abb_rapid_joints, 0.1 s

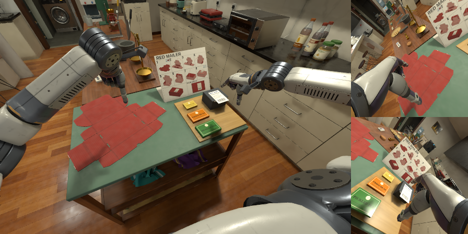R joints 32 99 -43 112 67 -30 26, 514 -485 1016, 25 -8 -97, 97 11 24, 71, tips 15 -12 123, 15 104 124, 6 43 74, -10 40 66, -21 39 60. L joints 81 9 -64 85 43 -98 62, 624 -28 1091, 0 0 -100, -100 0 0, 71, tips 15 12 123, 15 -104 124, 6 -43 75, -10 -40 66, -21 -39 60. Torso joints 709. Base. Camera 123 -33 1422, 63 -28 -72, -40 -91 0
T_ROB_R: MoveAbsJ [32.3,99.0,-43.4,112.2,66.8,-29.9,25.9], vmax, fine, tool0;
T_ROB_R: g_MoveTo 71.0;
T_ROB_R: Set_thumb [15.1,-12.3,123.0];
T_ROB_R: Set_index [15.3,104.0,124.3];
T_ROB_R: Set_middle [5.9,43.3,74.4];
T_ROB_R: Set_ring [-9.8,40.0,66.3];
T_ROB_R: Set_little [-21.0,39.2,59.7];
T_ROB_L: MoveAbsJ [81.0,9.2,-64.5,84.8,43.1,-97.5,61.7], vmax, fine, tool0;
T_ROB_L: g_MoveTo 70.8;
T_ROB_L: Set_thumb [15.1,12.3,123.0];
T_ROB_L: Set_index [15.2,-103.7,124.4];
T_ROB_L: Set_middle [5.9,-43.4,74.6];
T_ROB_L: Set_ring [-9.9,-40.1,66.4];
T_ROB_L: Set_little [-21.1,-39.3,59.7];
Set_torso [709.4];
Set_base [0.0,0.0,0.0];

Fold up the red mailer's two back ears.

T_ROB_R: MoveAbsJ [34.9,88.3,-41.5,105.8,67.9,-35.4,16.2], vmax, fine, tool0;
T_ROB_R: g_MoveTo 71.3;
T_ROB_R: Set_thumb [14.9,-12.0,123.1];
T_ROB_R: Set_index [15.8,105.7,124.2];
T_ROB_R: Set_middle [6.0,44.0,74.2];
T_ROB_R: Set_ring [-9.8,40.3,66.3];
T_ROB_R: Set_little [-20.8,39.2,59.7];
T_ROB_L: MoveAbsJ [80.8,9.3,-64.6,84.9,43.0,-97.4,61.7], vmax, fine, tool0;
T_ROB_L: g_MoveTo 71.3;
T_ROB_L: Set_thumb [15.1,12.0,123.1];
T_ROB_L: Set_index [15.0,-105.7,124.2];
T_ROB_L: Set_middle [6.1,-44.0,74.4];
T_ROB_L: Set_ring [-9.9,-40.2,66.1];
T_ROB_L: Set_little [-20.9,-39.3,59.7];
Set_torso [711.5];
Set_base [0.0,0.1,0.0];
